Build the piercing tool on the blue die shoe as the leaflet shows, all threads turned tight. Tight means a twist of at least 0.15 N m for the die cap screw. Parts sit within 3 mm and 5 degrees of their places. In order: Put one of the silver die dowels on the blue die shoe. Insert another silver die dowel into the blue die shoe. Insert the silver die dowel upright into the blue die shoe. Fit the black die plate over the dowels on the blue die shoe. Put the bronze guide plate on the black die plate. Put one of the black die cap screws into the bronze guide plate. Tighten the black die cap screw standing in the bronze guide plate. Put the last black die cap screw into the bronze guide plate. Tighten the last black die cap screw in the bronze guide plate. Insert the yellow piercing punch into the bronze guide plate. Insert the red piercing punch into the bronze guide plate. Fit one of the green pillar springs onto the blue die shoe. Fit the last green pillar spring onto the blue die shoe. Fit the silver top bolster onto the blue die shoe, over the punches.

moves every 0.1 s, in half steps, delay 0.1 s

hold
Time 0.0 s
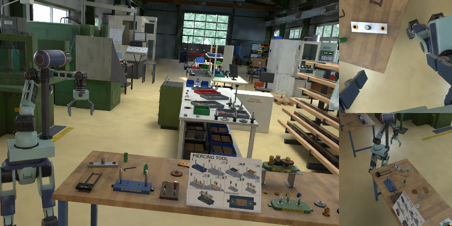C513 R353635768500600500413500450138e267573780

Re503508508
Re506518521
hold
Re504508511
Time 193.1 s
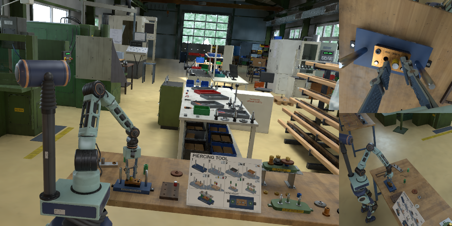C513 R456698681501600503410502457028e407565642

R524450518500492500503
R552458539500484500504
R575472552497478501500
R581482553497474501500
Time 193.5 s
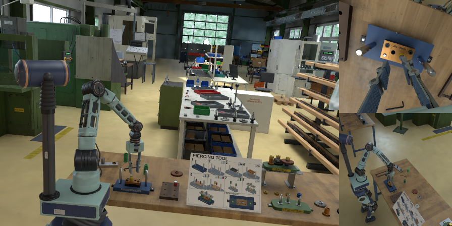C513 R462688685501600503413502452032e408563640

R587490549500470500500
R589498541500470500505
R593502532500468500500
R594506521501468498500
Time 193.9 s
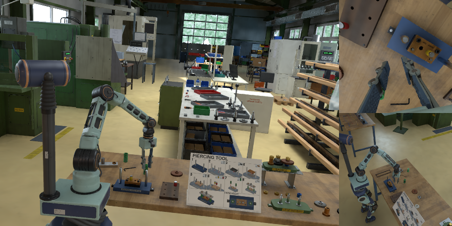C513 R480686696500600501425501434037e419571651

R597508507503468499500
R596512495502468501503
R596518485500470500500
R593524478501472498500
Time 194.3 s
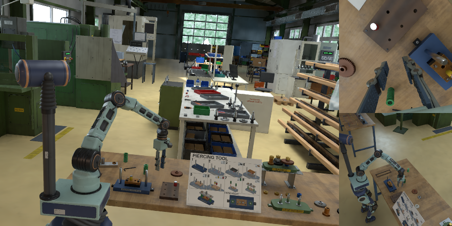C513 R501687698499600502443501418040e434579656

R586530475503474499500
R579536474500476500500
R560542478500482500500
R533542487501488498500
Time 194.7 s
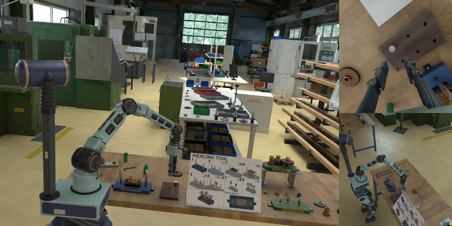C513 R521694693499600501461501408040e450588657

R514526494501494498500
R503510499501498498500
hold
hold
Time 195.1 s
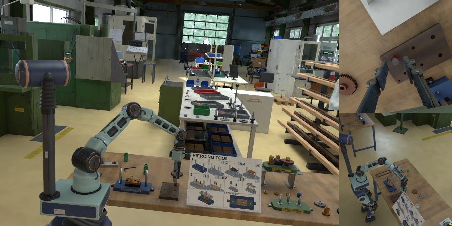C513 R526700691499600502467501406040e454592657

hold
hold
R502508501
R502518501500500500493
R500530500
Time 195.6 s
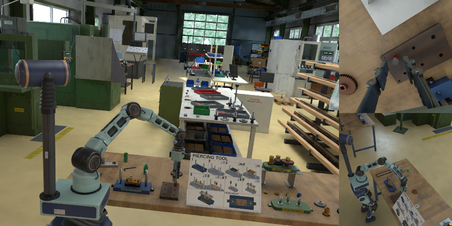C513 R525700691500600502466502406040e454592657

R500532500
R500524500
R500512500
R500504500
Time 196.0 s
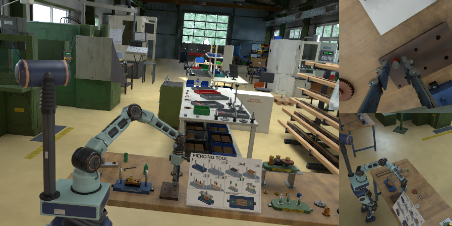C513 R525706692499600502466501406033e455595658

hold
R500500500500500500477
hold
hold
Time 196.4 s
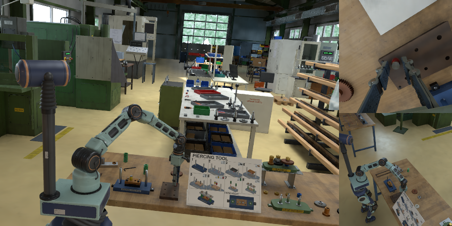C513 R525707692499600502466501406030e456595658

hold
hold
hold
hold
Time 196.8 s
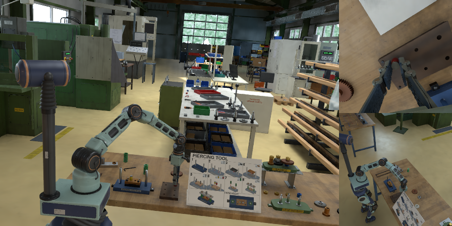C513 R525707692499600502466501406019e456595658

hold
R500482500
R497464501
R478444509
R454436518
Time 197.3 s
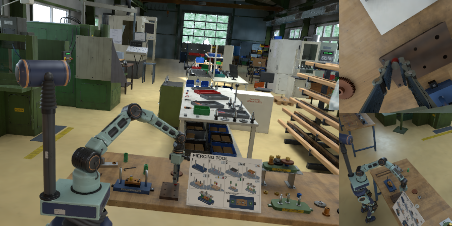C513 R525703692500600502467502406019e455593658

R427440527
R408454529e427454500
R397468524
R392474516
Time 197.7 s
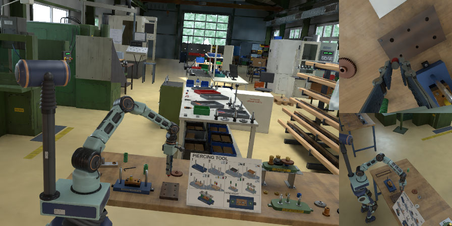C513 R511691696500600502467502406019e442583656

R394482499
R394488484
R399494466
R404500451
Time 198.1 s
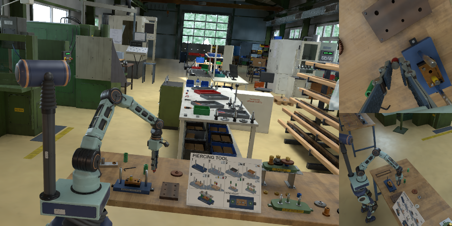C513 R487687697500600502467502406019e426572651

R411510441500500500500
R418518440
R441526451
R464530469
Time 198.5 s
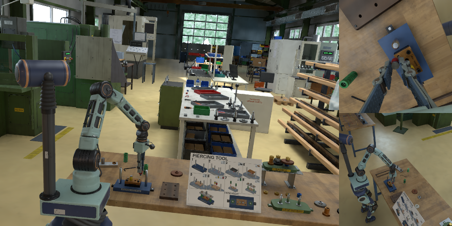C513 R467689684501600503467503406019e416563639

R484520488
hold
hold
R501500498
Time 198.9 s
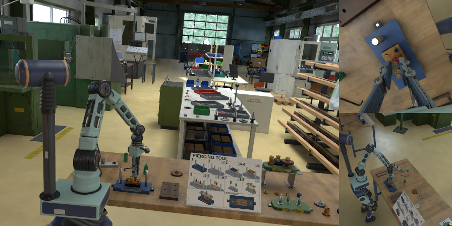C513 R462693680500600502467502406019e415562637

hold
R500504500
R499508502
R499510502
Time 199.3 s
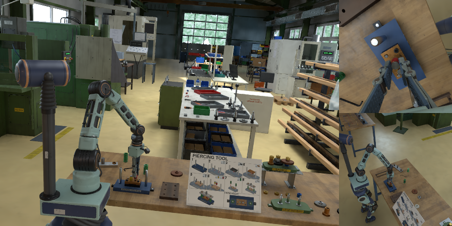C513 R463694680500600502467502406019e415562638

R500508500
R500508500
R500510500
R500510500
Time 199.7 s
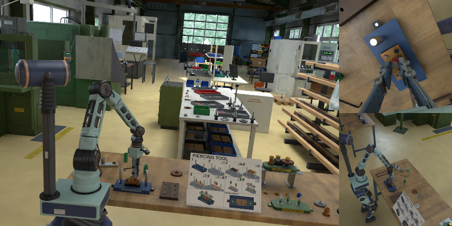C513 R462696680500600502467502406019e416563639

R500510500
R500510500
R500508500
R500506500
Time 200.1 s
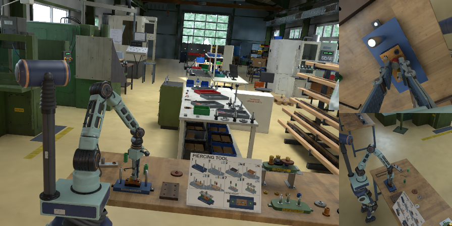C513 R462698680500600502467502406019e416564640

hold
hold
R500500500
hold
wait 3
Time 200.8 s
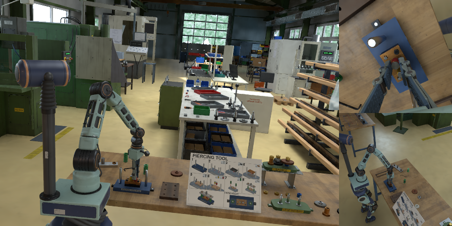C513 R462698680500600502467502406019e416564640

hold
R500500500500500500512
hold
hold
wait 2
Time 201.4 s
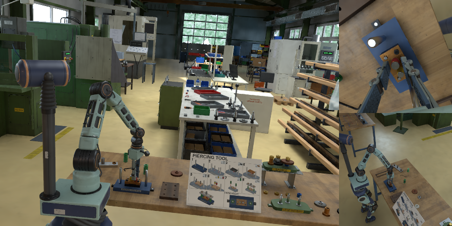C513 R462698680500600502467502406032e416564640

hold
R499486502
R498460504500498500500
R493448528504490497503
R482456565506480496500
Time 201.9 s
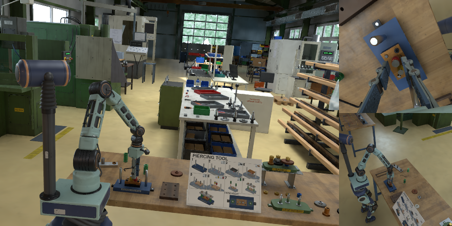C513 R462694681500600502467502406032e415562638

R475468592507472495505
R474482599506468492500
R474488599508468488503
R474492594510466489500
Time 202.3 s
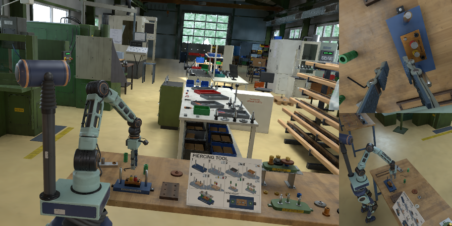C513 R458686698504600507486508401038e412562639

R477494589510466489503
R477496584508466488500
R475498583508466488500
R479498581508468488500
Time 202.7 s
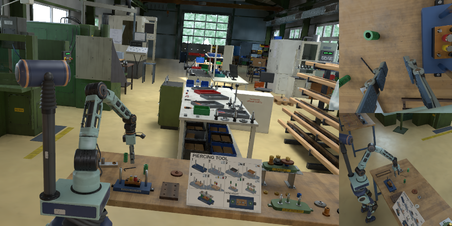C513 R452685717509599514512513402044e409566645

R481500580506468487505
R479502581507466486500
R477502580507466486503
R479502581505468485500
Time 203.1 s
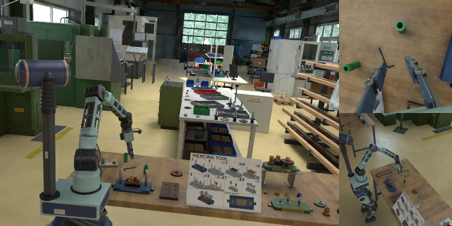C513 R447685735514596522538515409049e407571652

R478504583505468485503
R477508584505468485500
R477508589504468482500
R475512592504468482500
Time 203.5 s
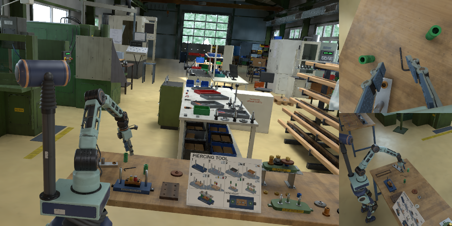C513 R442685753519594529560512421055e404579659

R472516593504470482500
R474522594504472482500
R476528582503476486500
R483534558503482490500
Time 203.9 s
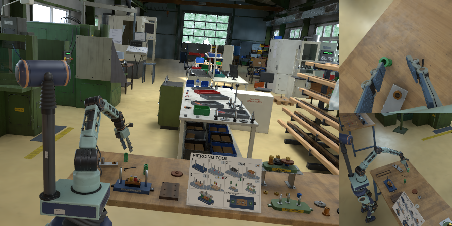C513 R436689774524590536578504437055e401592670

R493528532503490493500
R499512511
R499502502
hold
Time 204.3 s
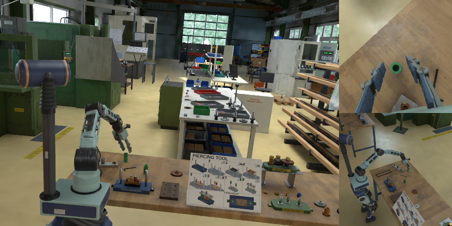C513 R434694782526588539583500444055e400600675

hold
R492504494
R486512491501500503488
R488522492
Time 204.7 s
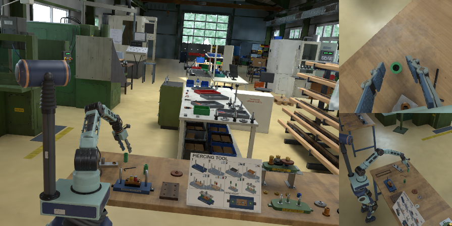C513 R433695781526588539583500444055e400600674

R497534496
R500538500
R502534501
R500522500
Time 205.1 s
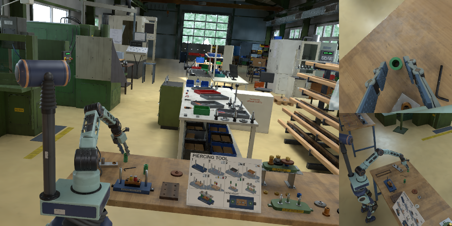C513 R432701781525588540583501444043e399601675

R500512500
hold
hold
R500500500500500500477
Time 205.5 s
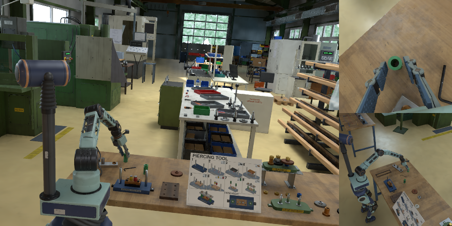C513 R432704781525588540583501444043e399603676

hold
hold
hold
hold
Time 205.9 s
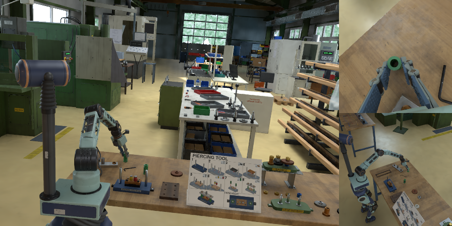C513 R432704781525588540583502444030e399603676

hold
hold
hold
R500472496499504502500
R501442489497510501500
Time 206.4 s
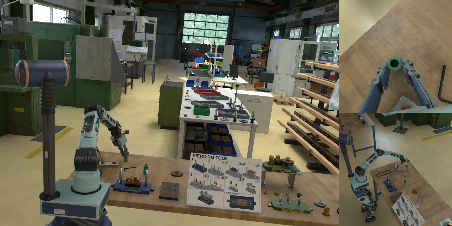C513 R432704781525588540583502444029e399603676

R501416470496518503500
R503414448497526505500
R504420428497530505500
R505430416496534505500
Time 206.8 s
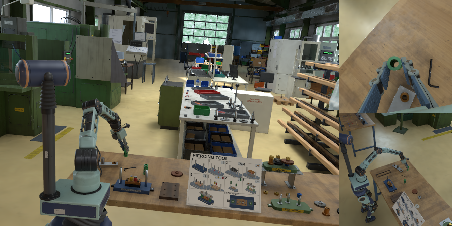C513 R432689774527590535575503434029e397593670

R504442409494536504500
R506450405494538504500
R506458405496538503500
R504464404497538501500
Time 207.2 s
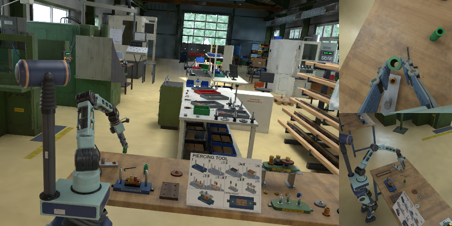C513 R433676755532592524556503417029e392580659

R504470404496536500500
R504474404496538498500
R506478405496538498500
R505480402497538496500
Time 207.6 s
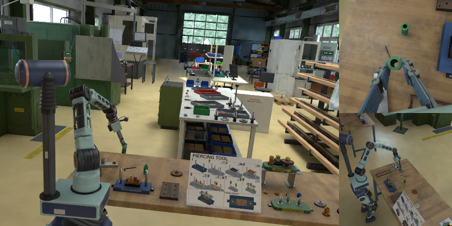C513 R434670735536592514531502405029e387572647

R505482398498538495500e478476449
R505484393498538495500e480476446
R503488393498536495500
R506494392499534493500
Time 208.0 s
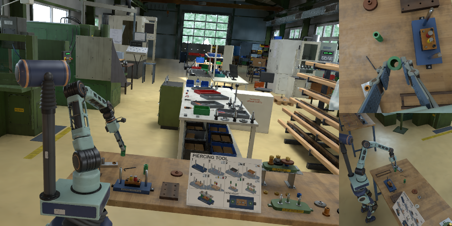C513 R436666713541591502504501400029e383565635

R506500392499532493500
R503508397499528493500
R503518421498522495500
R504524446500516496500
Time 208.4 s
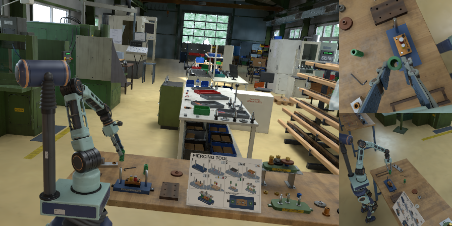C513 R437666690544589493481501402029e384560622

R501516474
hold
R500500500
hold
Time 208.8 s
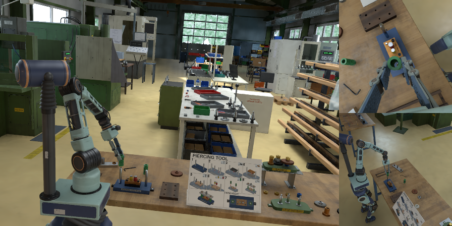C513 R437669683545588489474502403029e383559620

hold
R498504499
R496508498499500502500
R496508498
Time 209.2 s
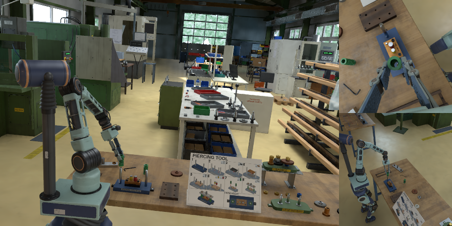C513 R437670683545589489474501403029e383559620

R498508499499500502500
R498510499
R498510499
R498510499
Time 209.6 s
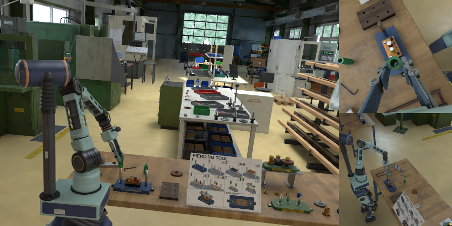C513 R437672682544589489474500403029e383560622

R500510500
R500510500
R499510502
hold
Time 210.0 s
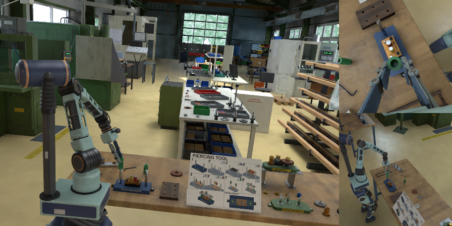C513 R437674682544589488474500403029e381561623

hold
hold
R497510501
R497520501
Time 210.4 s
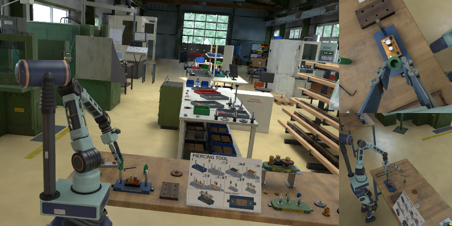C513 R437675682544589488474500403029e381561623

R500530500
R500538500
R499550502
R499558502
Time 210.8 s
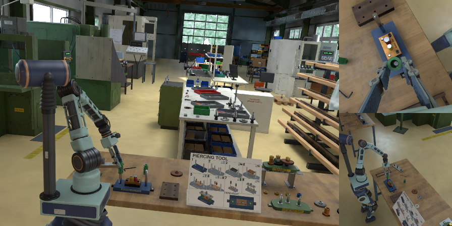C513 R437683682544589489474500403029e379564627

R497560501
R496556503
R497544501
R499530502
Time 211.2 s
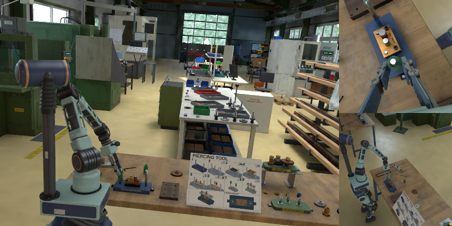C513 R437695682544589488474500403030e375570636

R499520502
R499512502
hold
hold
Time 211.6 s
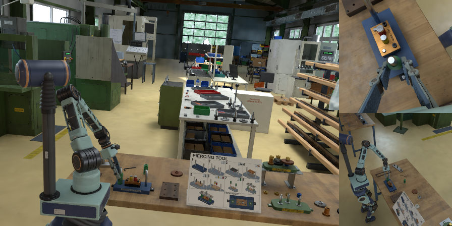C513 R437699682544589488474500403029e373573640

R499502502500500500512
hold
hold
R501500498
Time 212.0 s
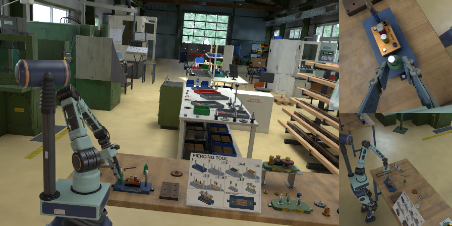C513 R437699683544589489474501403040e373573640

R501494498
R501470498
R500442500
R500416500
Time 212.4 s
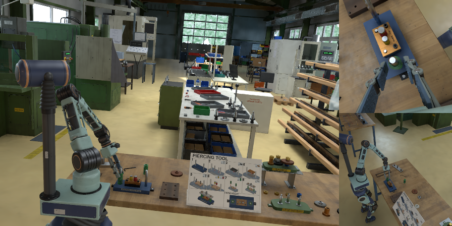C513 R437695682544589489474501403041e374571638

R503402504502500501503
R521414530505506504500
R544440557506514510504
R557470579509520513500
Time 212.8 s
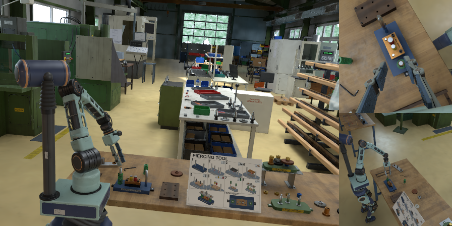C513 R439676686541591490471503404046e381563627

R563488586513522515503
R564500589514524516500
R565508591515526519503
R564516589515528520500
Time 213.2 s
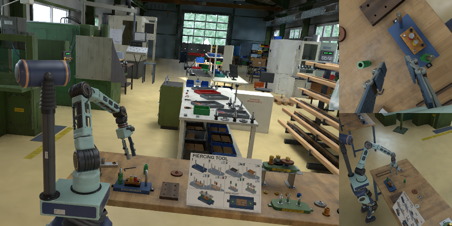C513 R453674705528596492454506411051e389568642

R564522589515528520500
R561530585513526520500
R557536583511526519500
R554550577510524516500
